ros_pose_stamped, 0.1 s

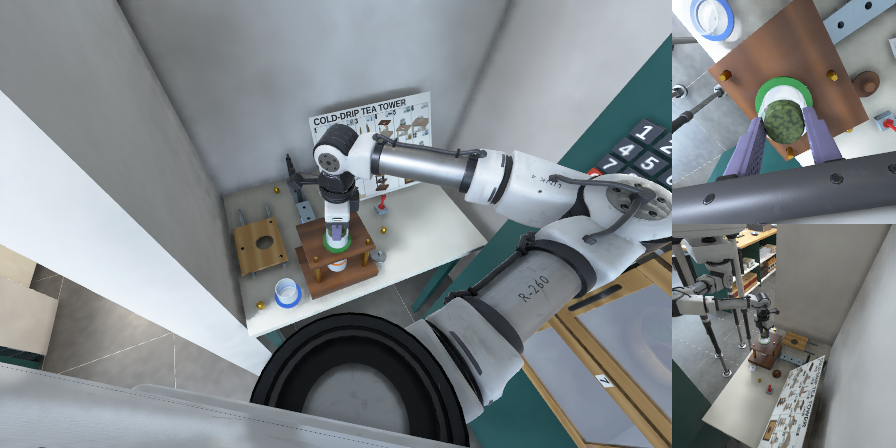R 596 68 943, 0 0 -100, 98 17 0, 39. Base. Head 9 54. Camera 242 12 1448, 58 10 -81, 16 -99 0
pose: {position: {x: 0.5960, y: 0.0682, z: 0.9429}, orientation: {x: -0.643, y: -0.766, z: -0.001, w: 0.001}}
gripper: {position: 0.0394}
base: {forward: 0.0000, left: 0.0000, turn_left: 0.000}
head: {pan: 0.163, tilt: 0.942}

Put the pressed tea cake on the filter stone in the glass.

pose: {position: {x: 0.5960, y: 0.0683, z: 0.9430}, orientation: {x: -0.643, y: -0.766, z: 0.001, w: -0.002}}
gripper: {position: 0.0544}
base: {forward: -0.0001, left: 0.0000, turn_left: 0.000}
